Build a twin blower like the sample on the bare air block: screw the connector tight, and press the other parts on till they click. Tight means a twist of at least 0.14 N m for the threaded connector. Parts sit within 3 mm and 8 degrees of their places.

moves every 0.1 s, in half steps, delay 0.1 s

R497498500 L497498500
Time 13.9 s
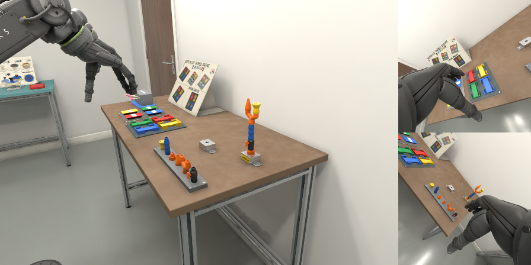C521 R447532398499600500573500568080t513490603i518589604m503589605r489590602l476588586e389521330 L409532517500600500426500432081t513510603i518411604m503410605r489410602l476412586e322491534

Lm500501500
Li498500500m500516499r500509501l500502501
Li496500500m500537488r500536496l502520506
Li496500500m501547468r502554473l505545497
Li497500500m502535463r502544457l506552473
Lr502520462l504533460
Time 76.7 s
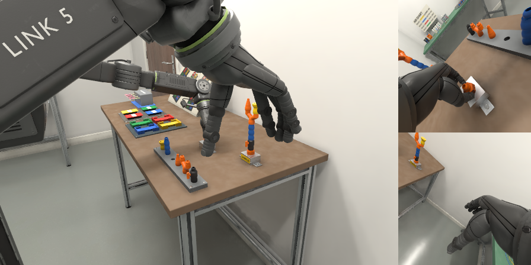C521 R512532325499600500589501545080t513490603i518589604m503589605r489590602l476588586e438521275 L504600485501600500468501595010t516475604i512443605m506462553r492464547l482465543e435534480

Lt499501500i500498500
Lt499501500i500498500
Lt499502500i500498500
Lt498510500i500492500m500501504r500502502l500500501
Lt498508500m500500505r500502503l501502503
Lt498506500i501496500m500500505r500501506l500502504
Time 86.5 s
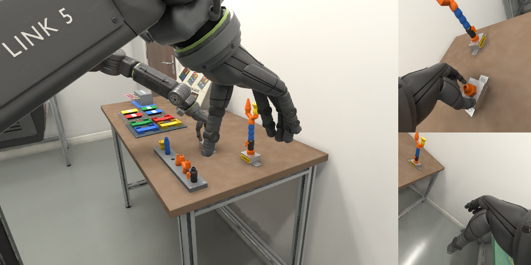C521 R512532325499600500589501545080t513490603i518589604m503589605r489590602l476588586e438521275 L504599485501600500400501506024t513486605i512435606m506464562r491466555l482467550e415523505

hold
L497498500t500495500i500506500
hold
Lt500495500i500506500
Lt500495500i500507500
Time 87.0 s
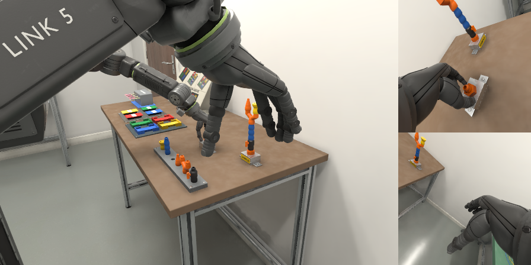C521 R512532325499600500589501545080t513490603i518589604m503589605r489590602l476588586e438521275 L504599485500600500400500506019t513483605i512440606m506464562r491466555l482467550e415523505

Lt500495500i501507500
Lt500495500i501507500
Lt500495499i501506498
Lt501481494i503520492m500500498r500500499l501499499
Lt503469487i506531484m500500497r500500497l501500498
Lt505463481i508536479l501500498
Lt505463481i508536478m500500497l500500498
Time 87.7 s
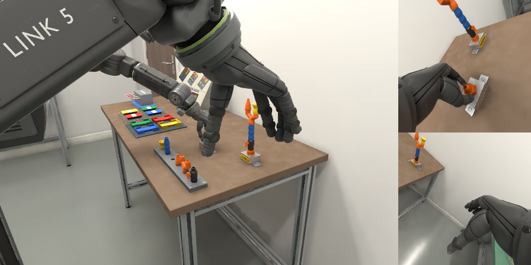C521 R512532325499600500589501545080t513490603i518589604m503589605r489590602l476588586e438521275 L504599485500600500400500506010t513477604i513447605m506464560r491466553l482467548e415523505

Lt505460478i509539475m500500497r500500498l500500498
Lr500500498
Lt505461478m500500497r500500498l501499498
L498498499500504500500r500500498
L498498499500514500500
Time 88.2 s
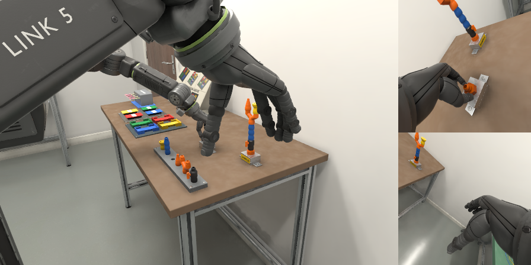C521 R512532325499600500589501545080t513490603i518589604m503589605r489590602l476588586e438521275 L504599485500600500400500506009t513476604i513446605m506463555r492466550l483466545e415523505

L498498499500522500500i509540474m500500498r500499498l500500498e508494496
L500498497500528500500
L500498497500530500500
L500498497500532500500t503462479m500499499r500499499l500499499
L498498496498528499500
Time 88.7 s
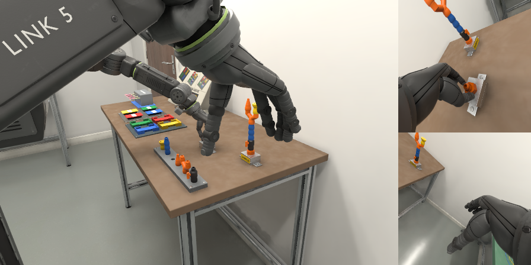C521 R512532325499600500589501545080t513490603i518589604m503589605r489590602l476588586e438521275 L504599486500600500403500525008t517476604i513446605m506463553r492465548l482466543e416523505

hold
hold
L497498493500504500500
Lt498463479r500499499
hold
Lt500467484i508536479
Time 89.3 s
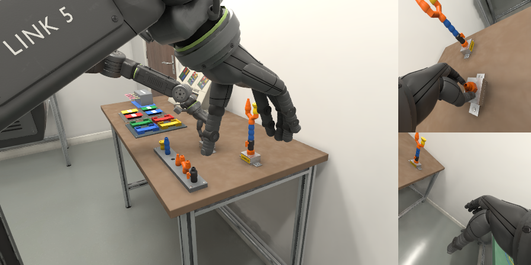C521 R512532325499600500589501545080t513490603i518589604m503589605r489590602l476588586e438521275 L504599486500600500405501532009t518476604i513446605m506462553r492464547l482465543e415525505

Lt498485495i503517494
L497500493t500501500i500499500r500501501
hold
L496496495t500501500i500498500
L497480498t500501500i500499500
L497458500t500503500i500497500
L499434502t498509500i501491500m500501504r500500503l500502502
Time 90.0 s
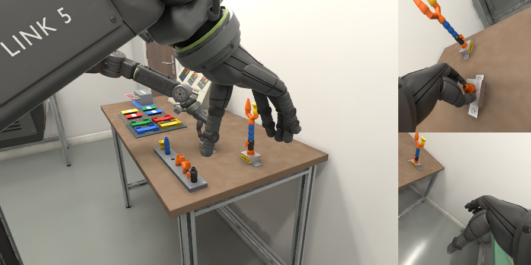C521 R512532325499600500589501545080t513490603i518589604m503589605r489590602l476588586e438521275 L504599485500600500405500532014t518479604i512442606m506462553r492465548l482465543e415525505

L496420499t496508500i500493500m500500505r500501503l500501504
L494416478t496505500m499500505l500501503e496444509
L487422449500502500500t497501500m499500505r500501505l500500502e498442506
L482446416500504500500m500500504l500500503
L475472391499506502500t499499500m500500503
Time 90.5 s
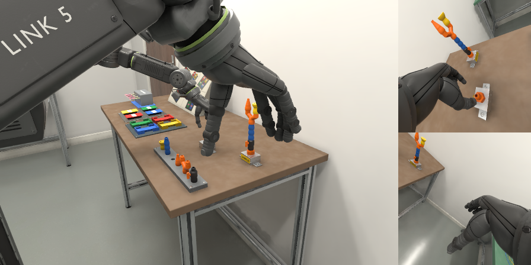C521 R512532325499600500589501545080t513490603i518589604m503589605r489590602l476588586e438521275 L503583482501600500405501533025t514487604i512435606m505463559r492466552l482467546e413515507

L473490377499506502500m500500502
L472498371499508502500l501500502
L473498370500508500500e538488471
L471498369500508500500
L471498369500508500500
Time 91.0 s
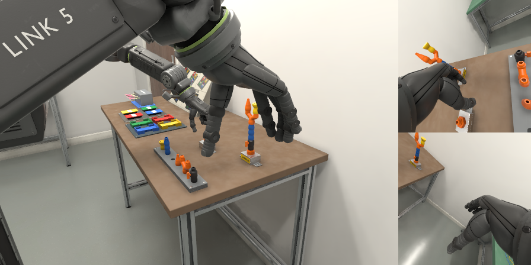C521 R512532325499600500589501545080t513490603i518589604m503589605r489590602l476588586e438521275 L498580453500600500407500538024t513486604i512435606m505463562r492466555l482467550e420509502

L470500370
L472506374500506500500
L475514381e551520446
L479526406
L484536440
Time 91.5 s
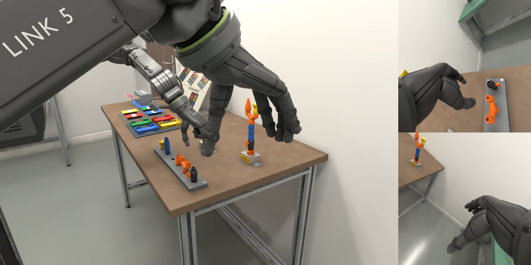C521 R512532325499600500589501545080t513490603i518589604m503589605r489590602l476588586e438522275 L493581426500600501409500541024t513486604i512435606m505463562r492466555l483467550e430513492

L489530470
hold
hold
L497500500
hold
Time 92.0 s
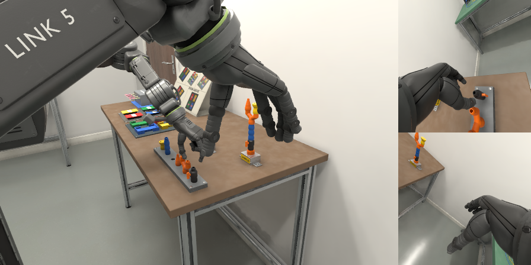C521 R512532325499600500589501545080t513490603i518589604m503589605r489590602l476588586e438522275 L492586420500600501409500541024t513486604i512435606m505463562r492466555l483467550e432516490

hold
hold
Lt500504501i501495501m500500507
Lt499513501i502487501m499496523
Lt500520499i505481499m499469539
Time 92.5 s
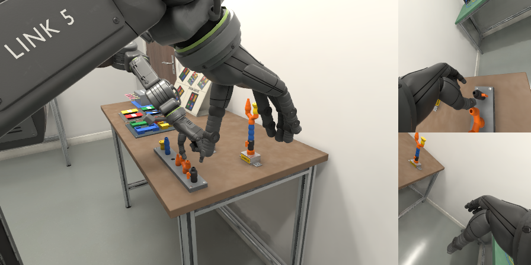C521 R512532325499600500589501545080t513490603i518589604m503589605r489590602l476588586e438522275 L492586420500600500409500542032t513491605i513429607m505464571r492466555l483467550e432517490

Lt500520498i506483498m500449534
Li505488498m501459519
Lm502476503
Lm501490500
Li501499500
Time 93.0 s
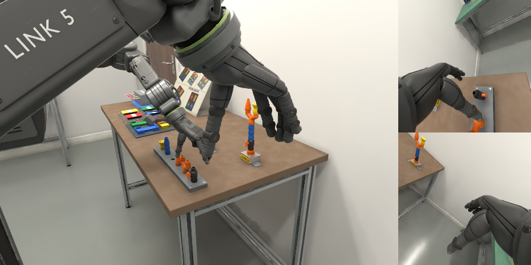C521 R512532325499600500589501545080t513490603i518589604m503589605r489590602l476588586e438522275 L492586420500600501409500541081t513510603i519412605m505416606r492466555l483467550e432517490

L497502500t500496502i501504501m500506500
L497508500t500490501i500510500m500511499
L497514500t500489501i500513500m500511499
L499516502t500490501i500511500m500511500
L499518502t500493500i500511500m500512500
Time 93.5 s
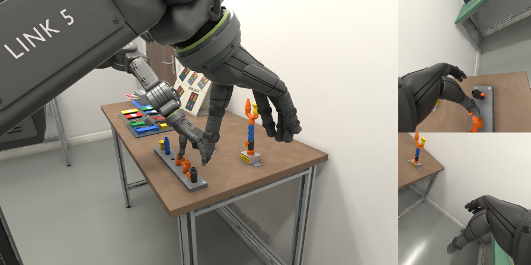C521 R512532325499600500589501545080t513490603i518589604m503589605r489590602l476588586e438522275 L492588420500600501409500541066t513502604i520424605m505423605r492466555l483467550e432517490

L497518500i500511500m500512500
L497522500t500497498i500505500m500505500
L497530500498500499500t500492499i500504500m500504500
L497536500t500498500i500501500m500501500
L497536500t501486499i500509499m500509498r500500499l500500499
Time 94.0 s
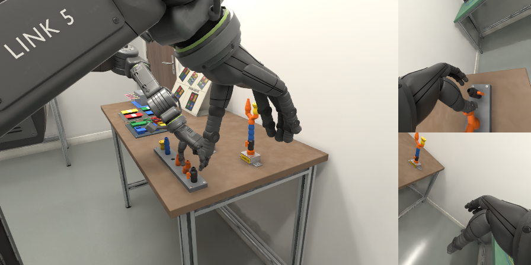C521 R512532325499600500589501545080t513490603i518589604m503589605r489590602l476588586e438522275 L492593420500600500409500541044t513492604i520435605m505435605r492466555l483467550e432521489

L497530500t500497500i500501500m500501500r500500501l500501500
L497518500500500500500t500495500
Lm500496501
Li500499500
hold
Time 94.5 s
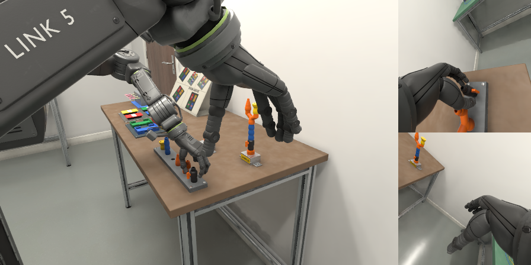C521 R512532325499600500589501545080t513490603i518589604m503589605r489590602l476588586e438522275 L492598420500600500409500542036t513485604i520436605m505436605r492466556l482468550e432525488

hold
Lt500496500i500504500m500504500
Lt500495500i500505500m500505500
Li500505500m500505500
Lt500496500i500505500m500505500
Lt500496500i500505500m500505500
Lt500496500i500505500m500505500
Lt499496500i500505500m500505500
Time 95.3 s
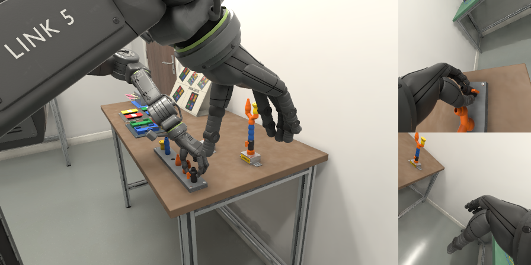C521 R512532325499600500589501545080t513490603i518589604m503589605r489590602l476588586e438522275 L492598420500600500409500542021t513479604i520445605m505445605r492466556l482468550e432525488

Lt499496500i500505500m500505500
Lt500499500i500501500m500501500
Lt501491498i499503499m500503498r500500499l500499499
Lt502484495i499506498m499506497r500500497l500500498
Lt502481494i499508497m499508496
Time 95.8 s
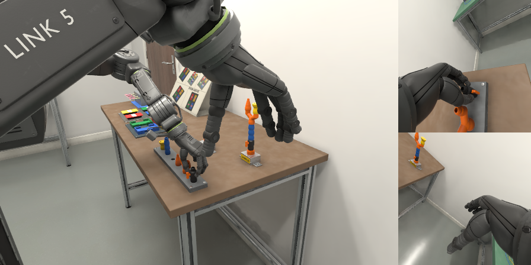C521 R512532325499600500589501545080t513490603i518589604m503589605r489590602l476588586e438522275 L492598420500600500409500542017t513477605i520448606m505447605r492466555l482467550e432525488

L497494500l501500498
L497480500t502482494i499510497m500510496r500500498l501500498
L499460502r500500498e503468502
L499434502r500500498l500500498e503448507
L501418513
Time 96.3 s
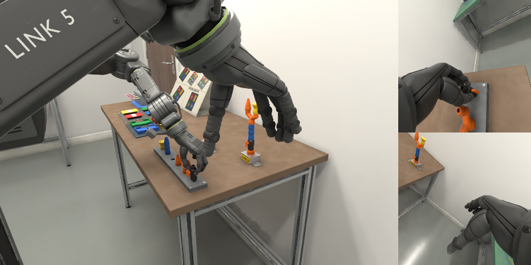C521 R512532325499600500589501545080t513490603i518589604m503589605r489590602l476588586e438522275 L492595420500600500409500542015t513476604i521448605m505447605r492466552l483467547e432523489

L504412540r499500498l500500498
L510422571
L517446600r500500498l500499498
L519470617e455466546
L522488624e455474542
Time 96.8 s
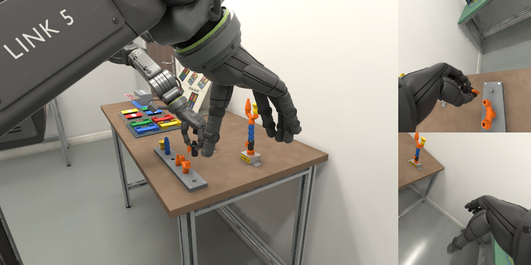C521 R512532325499600500589501545080t513490603i518589604m503589605r489590602l476588586e438522275 L494579430500600500409500542015t513476604i521448605m505448605r492467549l482467544e427511496

L521494626r500499499l500499499
L521498626
L522496627
L522498627
L521500626r499499499l500499500
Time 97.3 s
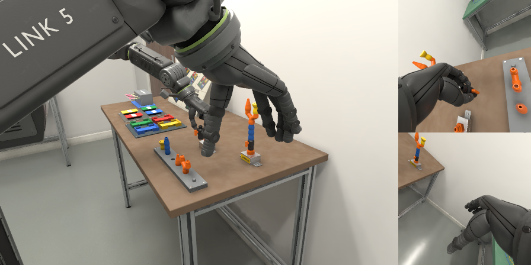C521 R512532325499600500589501545080t513490603i518589604m503589605r489590602l476588586e438522275 L499578457500600500409500542015t513476604i521448605m505448605r492466548l482466543e418508504

L520504620
L516514605
L511526577
L505530548
L501520523
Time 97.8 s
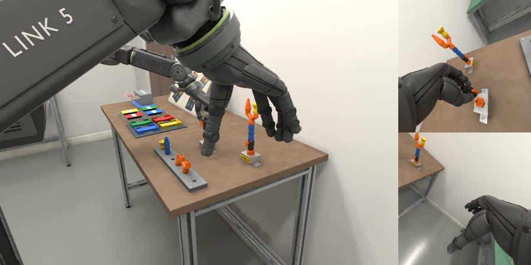C521 R512532325499600500589501545080t513490603i518589604m503589605r489590602l476588586e438522275 L503580481500600499409500542015t513476604i521449605m505448605r491465547l482465543e413515507

L499508509
hold
hold
L497508500
L497516500
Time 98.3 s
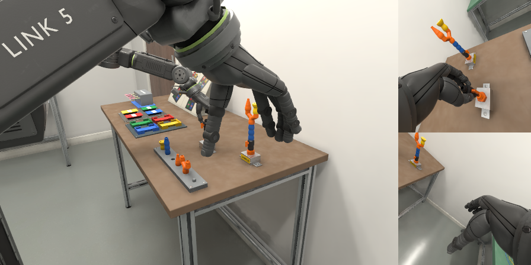C521 R512532325499600500589501545080t513490603i518589604m503589605r489590602l476588586e438522275 L504583484500600500409500542015t513476604i521449605m505448605r491465547l482465543e413517507

L497524500500498500500i497510496r500499500e509508494
L497524500
L497520500
L497518500
L497514500
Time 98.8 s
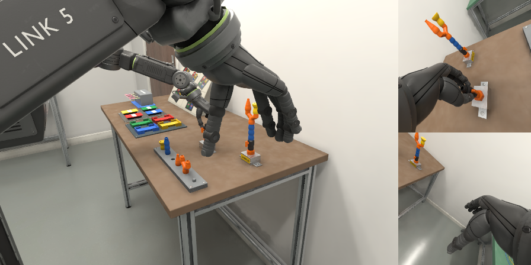C521 R512532325499600500589501545080t513490603i518589604m503589605r489590602l476588586e438521275 L504588484500600500409500541015t513476604i520448605m505448605r491464547l482465543e414519506

L497514500
L497514500
L497514500
L497514500
L497514500
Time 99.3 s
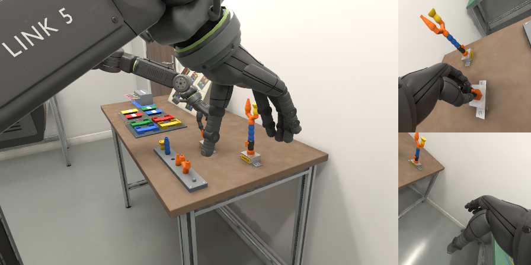C521 R512532325499600500589501545080t513490603i518589604m503589605r489590602l476588586e438521275 L504590484500600500409500541015t513476604i520449605m505448605r491464547l482465543e414521506

Li499509497m500508497
hold
L496506502
L496502502
L496496502
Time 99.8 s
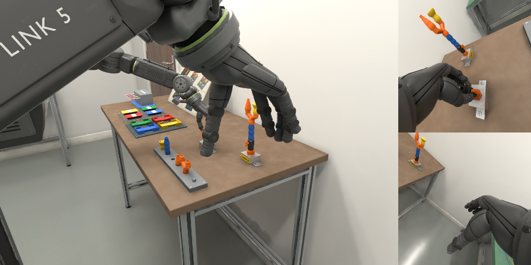C521 R512532325499600500589500545080t513490603i518589604m503589605r489590602l476588586e438521275 L504591484500600500409500541015t513476604i520449605m505448605r491464547l482465543e415521506

L497492500
L497492500
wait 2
L497496500t500490498i499505499m500504499
Lt500501500i500501500m500501500
Li500499500m500499500
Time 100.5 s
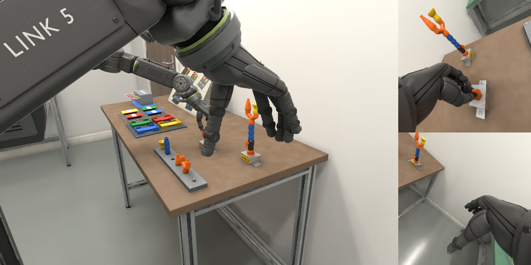C521 R512532325499600500589501545080t513490603i518589604m503589605r489590602l476588586e438521275 L504590484500600500409500541018t514478605i521448606m505447606r491464547l482465543e414521506

L497492500t500501500i500498500m500498500
L497472500t500501499i500498499m500498499
L494452501t500502500i500497500m500497500
L484434496500498500500t500508500i500491500m500491500r500500501l500502502e485458514
L468430489500494500500t499506500i500491500r500502505l500501502e473446520
L434448475500482500500r500501504l500502504e453432528
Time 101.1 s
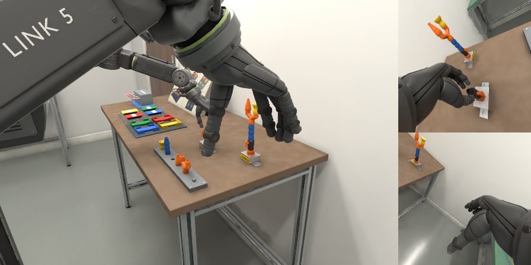C521 R512532325499600500589501545080t513490603i518589604m503589605r489590602l476588586e438521275 L503584484500600500409500541025t513481605i521443605m505442605r491464547l482465543e413517507

L401472463500468500500l500500503e434438534
L376492453499456502500i499499500r500500502
L370502448499452502500l501500501
L372512448497454500500r500500502l501500501
L385522452498462499500r500500502l500500501
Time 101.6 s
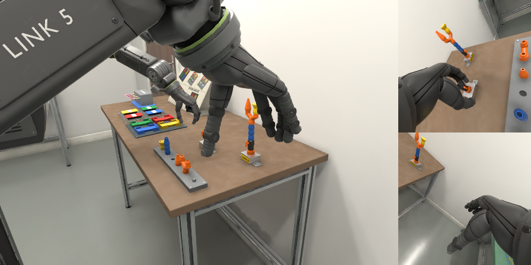C521 R512532325499600500589501545080t513490603i518589604m503589605r489590602l476588586e438522275 L484577476500600501402500518036t513485604i520437605m505437605r491466553l481466547e399506514

L412532464498476499500l500500501
L445540478l500500501
L471532489r500500501
hold
Lr500501501
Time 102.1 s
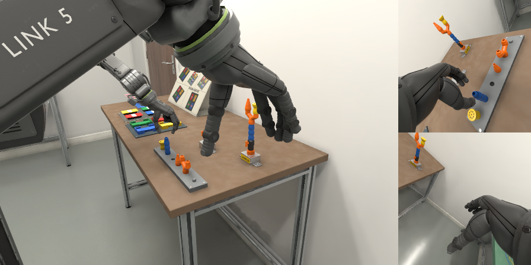C521 R512532325499600500589501545080t513490603i518589604m503589605r489590602l476588586e438522275 L467584469501600500400501501036t513485604i520437605m505437605r491466555l482466549e391513517

Ll500500501
hold
hold
L497518500l501501500
L497538500l501501500e510516497
L497550500
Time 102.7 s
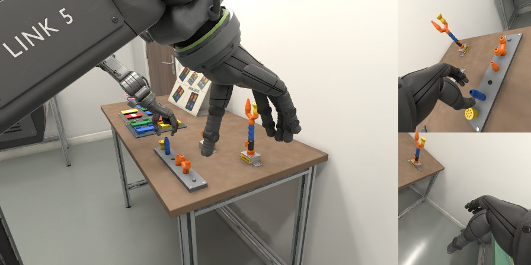C521 R512532325499600500589501545080t513490603i518589604m503589605r489590602l476588586e438522275 L466586469500600500400500501036t513485604i520437605m505437605r491467556l482467550e391514517

L497548500
L498540499
L498532499
L497520500
hold
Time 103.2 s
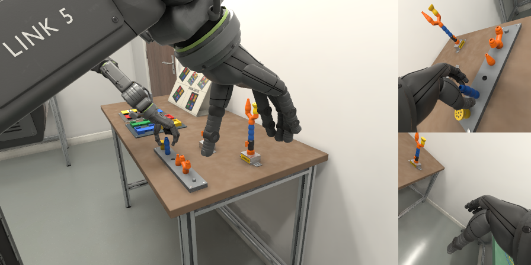C521 R512532325499600500589501545080t513490603i518589604m503589605r489590602l476588586e438522275 L466595468500600500400500501036t513485604i520437605m505437605r491467556l482467550e393519516

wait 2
Lt500497500i500502500m500503500
Lt500495500i500504500m500505500
Li500505500m500505500
Lt500496500i500504500m500506500
Lt500496500i500504500m500506500
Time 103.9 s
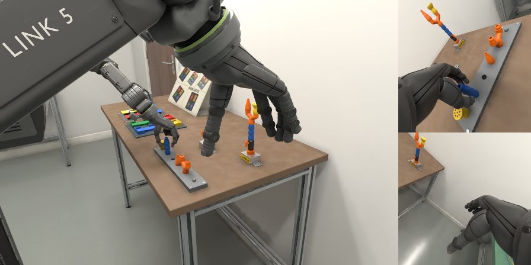C521 R512532325499600500589501545080t513490603i518589604m503589605r489590602l476588586e438522275 L466596469500600500400500501028t513481604i520440605m505441605r491467556l482467550e393520516

Li500504500m500506500
Lt500496500i500504500m500506500
Lt500496500i500504500m500506500
Lt500501500i500504500m500501499
Li500504500m500500499
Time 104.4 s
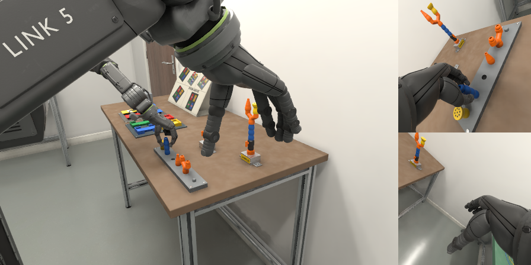C521 R512532325499600500589501545080t513490603i518589604m503589605r489590602l476588586e438522275 L466596469500600500400500501018t513477605i520446605m505448606r491467556l482467550e393520516

Li500505500
Li500505500
L497496500t500495499i500501499m500502499
L497484500t501490498i500502499m500504499r500499498l500500499
L497468500t501489498r500500497l500500498
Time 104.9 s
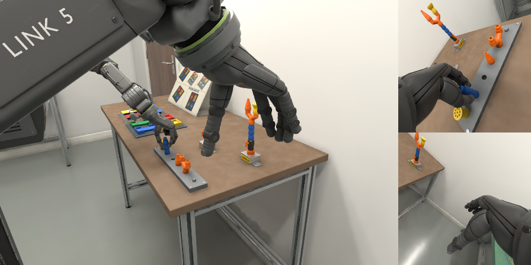C521 R512532325499600500589501545080t513490603i518589604m503589605r489590602l476588586e438522275 L466595469500600500400500501016t513479604i520450605m505448605r491467556l482467550e392520516

L499442502t501489497i499504498m500505498l501500498
L502418501t501489497i499506498m499506497r500500498l501500498e495448504
L517402507t501489497m499507497r500500498l501500498
L538398515t501487497i499507498m499508497r500500498
L566414528t501485496r500500498l500500498
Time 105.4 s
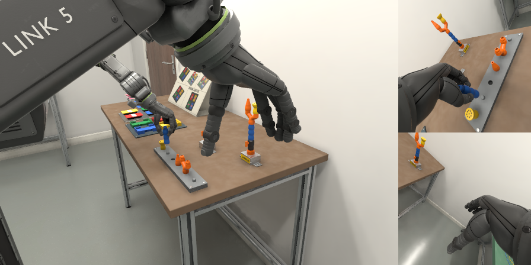C521 R512532325499600500589501545080t513490603i518589604m503589605r489590602l476588586e438521275 L468581469500600500400500501014t513476604i520450605m505449605r492467552l483467547e391510517

L592434536t501489497i499505498m500506497r500500498l500500498
L607454543r500500498
L615468546t501487496i498506498m500507496r500499498l500499498e571478470
L612478546t501485496m500508497
L606488544t501483494i498507497m500509496
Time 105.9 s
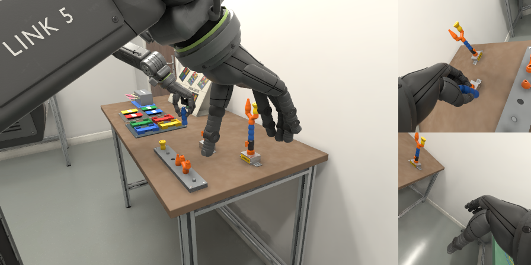C521 R512532325499600500589501545080t513490603i518589604m503589605r489590602l476588586e438521275 L486569477499600500400499501013t513476604i520451605m505449605r492467549l482467544e400504513

L580504536r500499499l500499499
L554520524t500484495
L527520514
hold
Lt500487496i499506498m500508497r499499499l500499500
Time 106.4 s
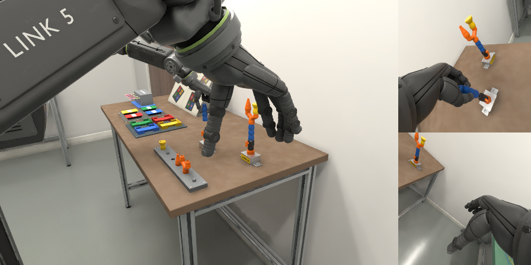C521 R513532325499600500589501545080t513490603i518589604m503589605r489590602l476588586e438522275 L503570483499600499400499501013t513476604i519451604m505449605r492465548l482465543e411505508

Lt500489497i499504499m500507497
hold
hold
Lt500489497
L497502500
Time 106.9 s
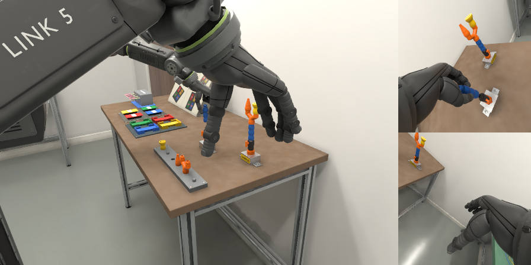C521 R512532325499600500589501545080t513490603i518589604m503589605r489590602l476588586e438522275 L504571484500600500400500501014t513476604i519450605m506449605r491464547l482464543e412506508

L497508500502500501500
L498516499505500503500
L498522499
L500524500506500502500
L499522502
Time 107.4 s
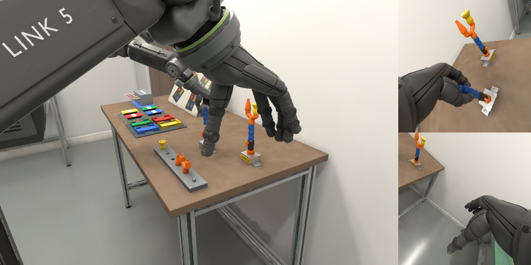C521 R512532325499600500589501545080t513490603i518589604m503589605r489590602l476588586e438522275 L504574484498600502400498501014t513476604i519450605m506449605r491464547l482464543e413507507

L497518500
L497516500
L497514500e505502496
L497514500
L497512500
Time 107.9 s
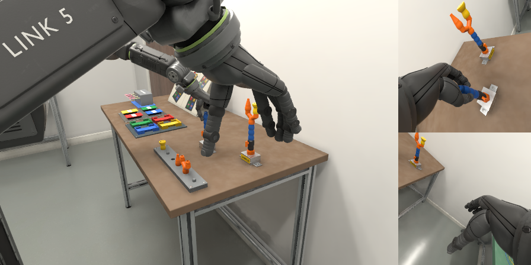C521 R512532325499600500589501545080t513490603i518589604m503589605r489590602l476588586e438522275 L504578484498600504400498501014t513476604i519450605m506449605r491464547l482464543e414509507

L497514500
L497514500t500488497m499507497
L497514500t500486496i500506498m499508497
Lt500485495m499509496
L498506503t501484495i499506498
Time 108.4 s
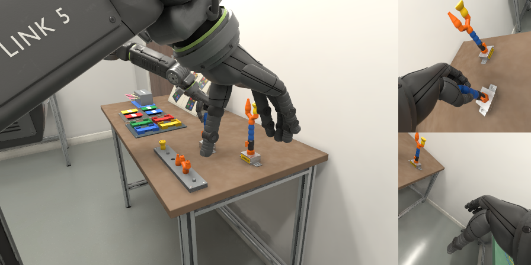C521 R512532325499600500589500545080t513490603i518589604m503589605r489590602l476588586e438521275 L504579483499600504400499501013t512476604i520452604m505449604r491464547l482464543e415509506

L498500503
L496494502
L496492502
L496492502
Lt500489497i500503499m500507497
